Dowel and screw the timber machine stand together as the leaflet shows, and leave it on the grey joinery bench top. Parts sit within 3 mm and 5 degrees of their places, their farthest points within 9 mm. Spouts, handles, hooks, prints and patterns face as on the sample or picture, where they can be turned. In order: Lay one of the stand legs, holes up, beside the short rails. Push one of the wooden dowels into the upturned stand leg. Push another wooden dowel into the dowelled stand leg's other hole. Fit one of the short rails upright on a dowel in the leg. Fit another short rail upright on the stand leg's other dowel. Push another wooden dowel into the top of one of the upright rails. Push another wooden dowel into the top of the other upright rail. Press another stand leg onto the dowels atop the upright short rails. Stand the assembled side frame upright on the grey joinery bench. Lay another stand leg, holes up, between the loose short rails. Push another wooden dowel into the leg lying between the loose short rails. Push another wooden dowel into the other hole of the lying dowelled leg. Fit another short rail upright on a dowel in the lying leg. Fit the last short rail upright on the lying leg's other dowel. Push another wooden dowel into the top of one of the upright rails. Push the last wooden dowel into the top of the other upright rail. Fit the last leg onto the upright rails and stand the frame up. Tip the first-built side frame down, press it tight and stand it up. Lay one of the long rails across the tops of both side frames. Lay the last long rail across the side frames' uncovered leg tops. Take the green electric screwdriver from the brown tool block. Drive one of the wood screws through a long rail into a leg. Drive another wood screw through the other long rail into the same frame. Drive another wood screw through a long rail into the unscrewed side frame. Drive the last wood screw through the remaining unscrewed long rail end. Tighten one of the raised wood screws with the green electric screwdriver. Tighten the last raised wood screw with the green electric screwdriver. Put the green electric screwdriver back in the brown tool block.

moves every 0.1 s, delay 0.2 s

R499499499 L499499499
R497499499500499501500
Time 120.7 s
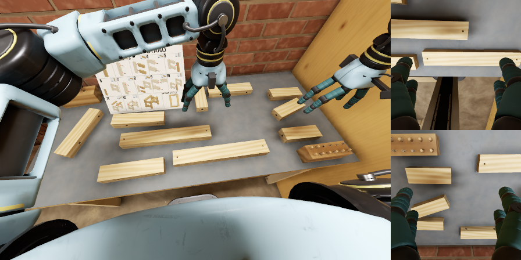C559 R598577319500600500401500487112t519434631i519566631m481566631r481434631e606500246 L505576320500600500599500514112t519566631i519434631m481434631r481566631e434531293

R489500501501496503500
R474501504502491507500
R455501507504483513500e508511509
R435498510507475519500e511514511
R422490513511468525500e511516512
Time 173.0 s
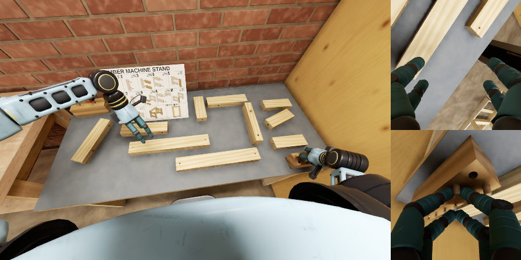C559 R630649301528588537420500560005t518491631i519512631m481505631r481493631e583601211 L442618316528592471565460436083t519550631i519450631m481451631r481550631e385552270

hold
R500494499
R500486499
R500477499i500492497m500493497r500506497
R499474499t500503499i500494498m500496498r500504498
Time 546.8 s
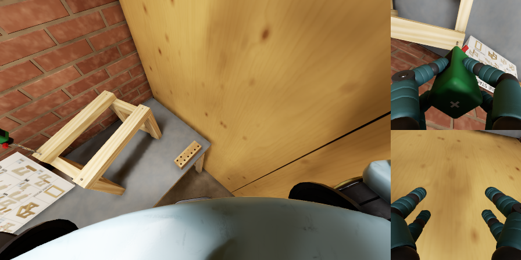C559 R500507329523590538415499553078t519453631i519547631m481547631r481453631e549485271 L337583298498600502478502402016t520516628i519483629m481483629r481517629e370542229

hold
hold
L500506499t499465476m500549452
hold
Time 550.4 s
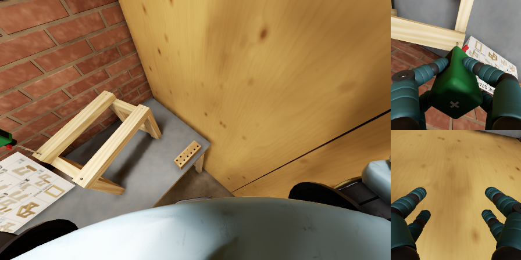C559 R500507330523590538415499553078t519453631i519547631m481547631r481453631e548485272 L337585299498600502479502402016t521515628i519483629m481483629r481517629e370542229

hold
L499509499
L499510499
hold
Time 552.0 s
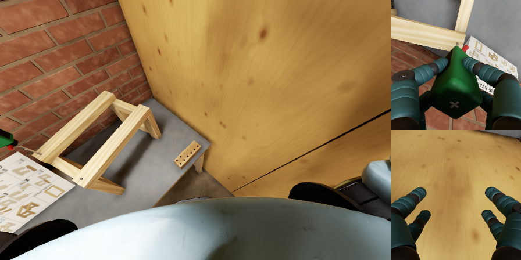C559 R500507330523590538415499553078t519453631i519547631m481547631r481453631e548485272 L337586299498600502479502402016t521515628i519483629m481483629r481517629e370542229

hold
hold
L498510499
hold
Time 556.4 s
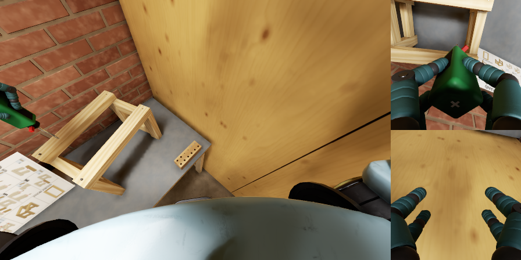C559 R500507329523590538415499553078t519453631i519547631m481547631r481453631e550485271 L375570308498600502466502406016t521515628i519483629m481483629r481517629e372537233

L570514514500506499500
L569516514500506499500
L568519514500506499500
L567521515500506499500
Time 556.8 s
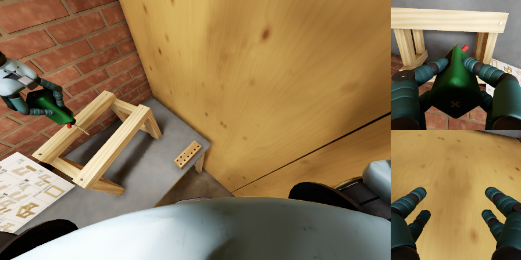C559 R500507329523590538415499553078t519453631i519547631m481547631r481453631e550484271 L396574313497600502460501408016t521515628i519483629m481483629r481517629e373532239

L566524514500506499500e518486538
L565525514500506499500e521487540
L565527513500506499500e525489542
L565529512500506499500e527495543
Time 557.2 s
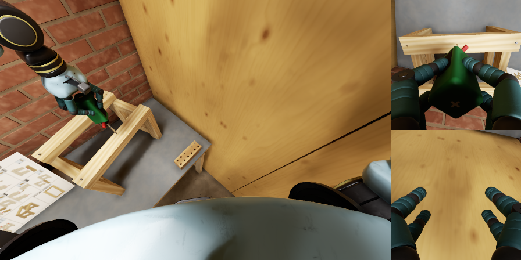C559 R500507329523590538415499553078t519453631i519547631m481547631r481453631e550485271 L421583319497600502453500412016t521515628i519483629m481483629r481517629e380526254

L564531512501506499500e531498543
L563532511501505498500e534502543
L561534511501505498500e537505542
L560536511500505499500e540510541
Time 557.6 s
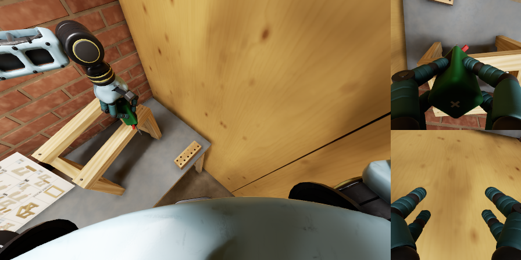C559 R500507329523590538415499553078t519453631i519547631m481547631r481453631e549485271 L442594324498600502447501415016t521515628i519483629m481483629r481517629e390524269

L559538510500506499500e543514539
L559539510501506499500e545518536
L557541509501506499500e547523533
L555544508501505499500e548527529
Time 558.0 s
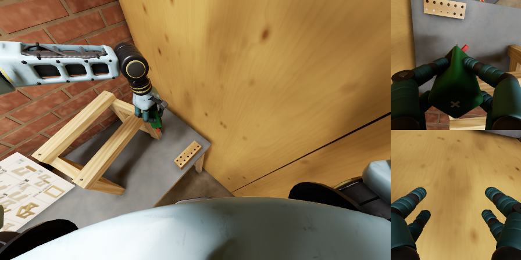C559 R500507329523590538415499553078t519453631i519547631m481547631r481453631e549484271 L462607328498600502441500419016t521515628i519483629m481483629r481517629e405528283

L552547507501505499500e547530524
L549549506501505499500e548534520
L544552505501505499500e546536515
L538554504501505499500e543539509
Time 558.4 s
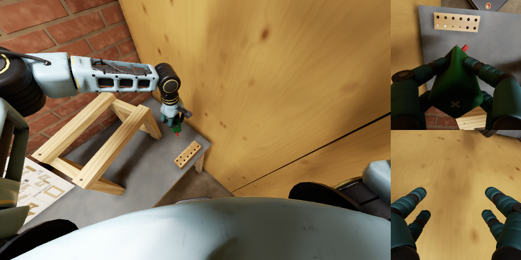C559 R500507329523590538415499553078t519453631i519547631m481547631r481453631e549484271 L480623331499600502436500423016t521515628i519483629m481483629r481517629e421538292

L527549502e534533505
L516540500
L507524499
L502511498
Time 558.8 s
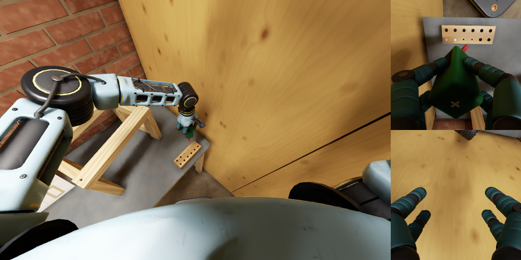C559 R500507329523590538415499553078t519453631i519547631m481547631r481453631e548484270 L490640333499600502433501426016t521515628i519483629m481483629r481517629e434550295

hold
L500499498500501500500
hold
hold
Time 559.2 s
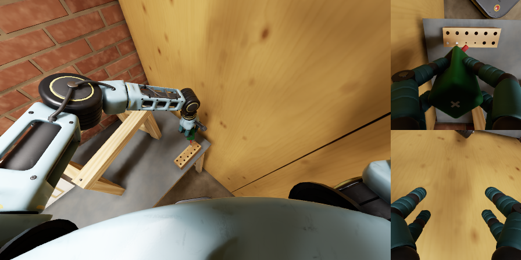C559 R500507329523590538415499553078t519453631i519547631m481547631r481453631e549484270 L491643333499600502433501426016t521515628i519483629m481483629r481517629e435551295

L500499499
hold
L499501499
L499503498501501499500
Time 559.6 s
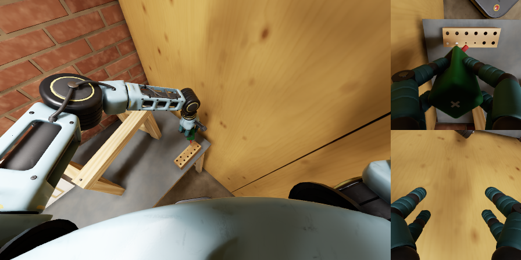C559 R500507329523590538415499553078t519453631i519547631m481547631r481453631e549484270 L491643333499600502432501426016t521515628i519483629m481483629r481517629e435552295

L499505498
L500505498
L500504499500500500500
L500504499
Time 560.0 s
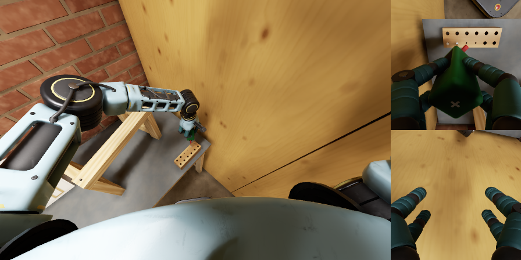C559 R500507329523590538415499553078t519453631i519547631m481547631r481453631e549484271 L491645333500600503432502427016t521515628i519483629m481484629r481517629e435553295

hold
hold
hold
L500500498
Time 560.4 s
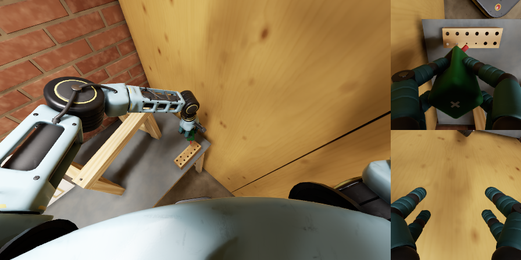C559 R500507329523590538415499553078t519453631i519547631m481547631r481453631e549485271 L491646333500600503432502427016t521515628i519483629m481483629r481517629e435553295

L500493498
L500484498
L500476499
L500474499
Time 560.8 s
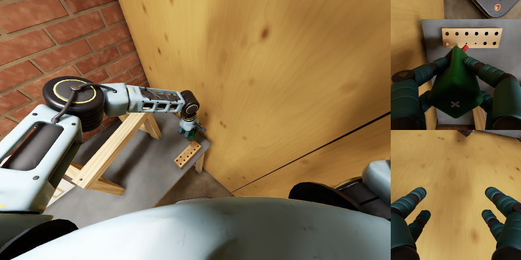C559 R500507329523590538415499553078t519453631i519547631m481547631r481453631e549484271 L491644333500600502432502427016t521515628i519483629m481483629r481517629e435552295

L500482498
L500490498
hold
hold
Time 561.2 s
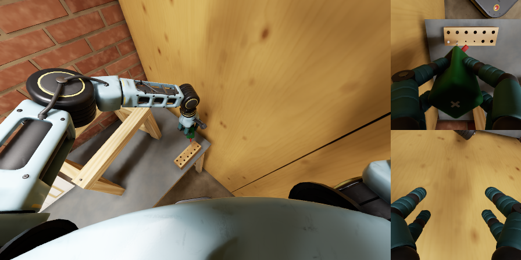C559 R500507329523590538415499553078t519453631i519547631m481547631r481453631e549484271 L491638333500600503432502427016t521515628i519483629m481483629r481517629e433549295

hold
hold
hold
L499499499
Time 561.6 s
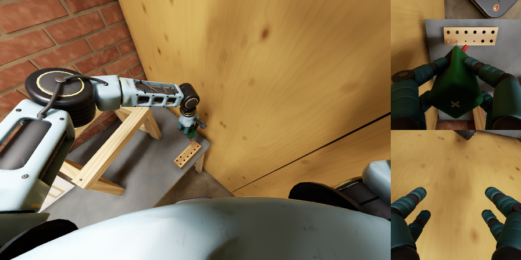C559 R500507329523590538415499553078t519453631i519547631m481547631r481453631e549484270 L491638333500600502432502427016t521515628i519483629m481483629r481517629e433549295

L498499499
hold
hold
hold
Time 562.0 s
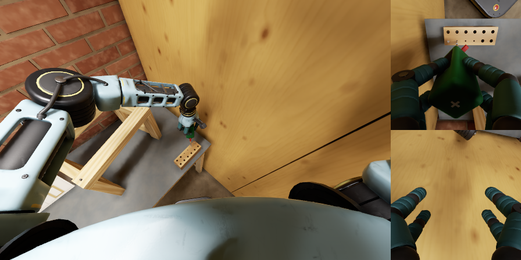C559 R500507329523590538415499553078t519453631i519547631m481547631r481453631e549484271 L491638333500600503432502427016t521515628i519483629m481483629r481517629e432549295

L500487498
L500475498e497486500
L499464499e494478499
L498459499e494477499
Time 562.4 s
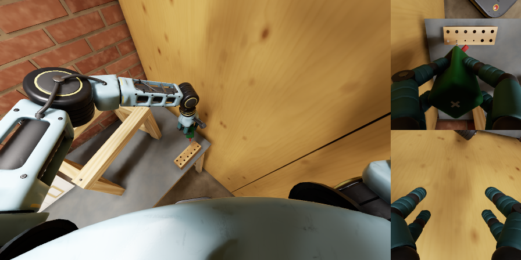C559 R500507329523590538415499553078t519453631i519547631m481547631r481453631e549484270 L490635333500600503432502427016t521515628i519483629m481483629r481517629e432547294

L492451502501500501500e489474497
L484445506501500502500e484471494
L475442509502500503500e480471492
L468443512e477473490
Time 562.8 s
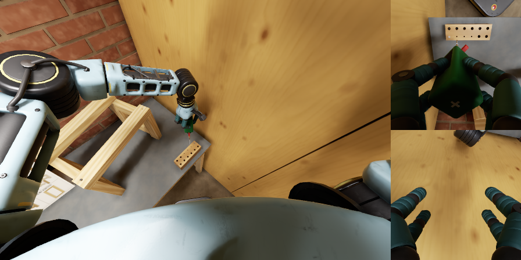C559 R500507329523590538415499553078t519453631i519547631m481547631r481453631e549484271 L489622333500600503432502427016t521515628i519483629m481484629r481517629e429540294

L462446514501499502500e475476488
L458448515501499501500e474479487
L455451516e476482487
L454452516e478484487
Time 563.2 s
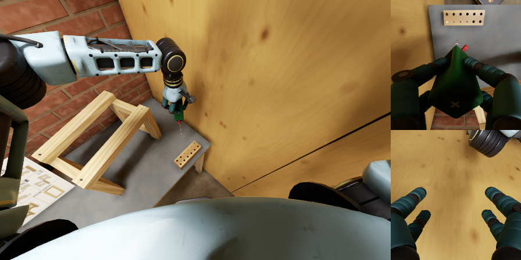C559 R500507329523590538415499553078t519453631i519547631m481547631r481453631e549484271 L476600339497600505432502427016t521515628i519483629m481484629r481517629e419528289

L453454517500500501500
L453456517
L452457518
L451458519499499500500
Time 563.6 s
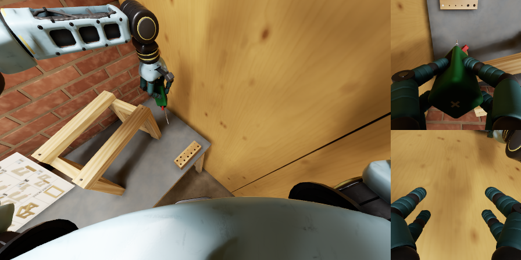C559 R500507329523590538415499553078t519453631i519547631m481547631r481453631e549484271 L460584345497600506432502427016t521515628i519483629m481484629r481517629e411523285

L450460521499499499500
L449464521498499498500e501496499
L453472521
L459482518499500499500
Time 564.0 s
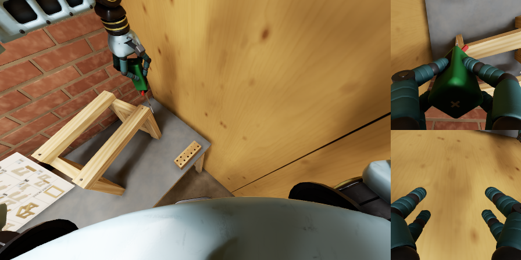C559 R500507329523590538415499553078t519453631i519547631m481547631r481453631e549484271 L443571353499600504433502426016t521515628i519483629m481483629r481517629e408522282

L472496514
L483507508500500500500
L492510503
hold
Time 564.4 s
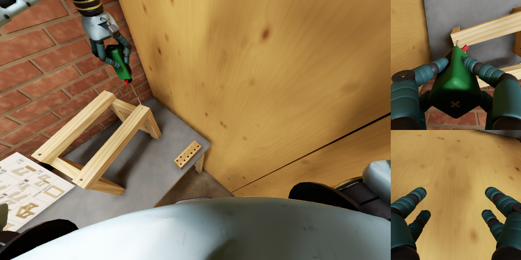C559 R500507329523590538415499553078t519453631i519547631m481547631r481453631e549484270 L432567358500600503433502426016t521515628i519483629m481483629r481517629e409522283

hold
hold
hold
hold
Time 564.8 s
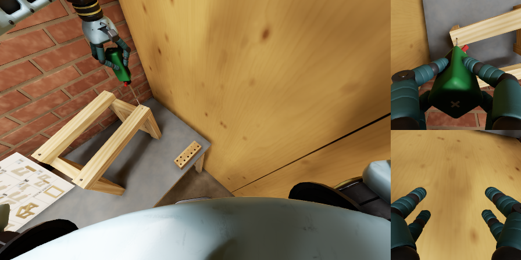C559 R500507329523590538415499553078t519453631i519547631m481547631r481453631e549484270 L430570359500600503433502426016t521515628i519483629m481483629r481517629e409524283

L502498499
L503498499
L503498498
hold
hold
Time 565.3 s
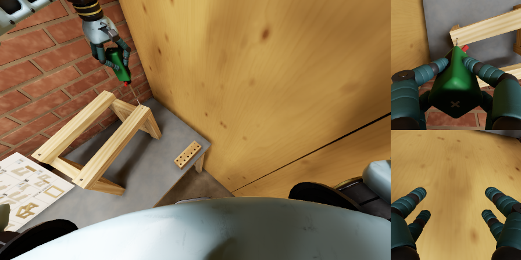C559 R500507329523590538415499553078t519453631i519547631m481547631r481453631e549484270 L430570359500600503433502426016t521515628i519483629m481483629r481517629e409524284

hold
L502501498
L502504498499500500500
L502506498
L502506498
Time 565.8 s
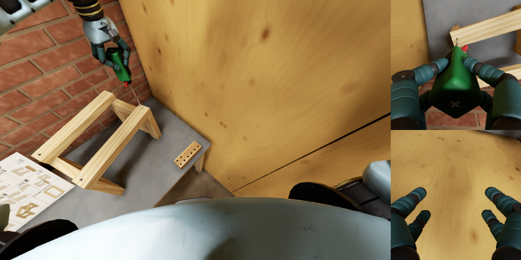C559 R500507329523590538415499553078t519453631i519547631m481547631r481453631e549484270 L430570359500600503433502426016t521515628i519483629m481483629r481517629e409524284

L502505499
L501505498
L501504498
L501504498
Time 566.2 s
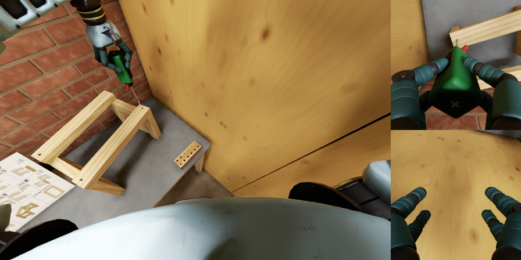C559 R500507329523590538415499553078t519453631i519547631m481547631r481453631e549484270 L431573359500600502433501426016t521515628i519483629m481483629r481517629e409525284

L501503498
L501503498
L502502498
hold
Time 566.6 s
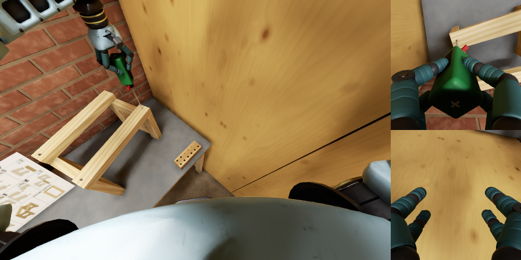C559 R500507329523590538415499553078t519453631i519547631m481547631r481453631e549484270 L430575359500600502433501426016t521515628i519483629m481483629r481517629e408526284

hold
L501498498
hold
hold
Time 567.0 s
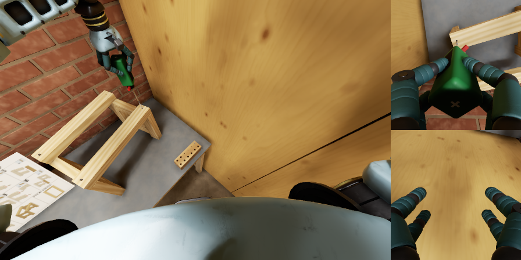C559 R500507329523590538415499553078t519453631i519547631m481547631r481453631e549484270 L431576359500600502433501426016t521515628i519483629m481483629r481517629e408526284

hold
L501506498
L501513498
L500516498e499505501
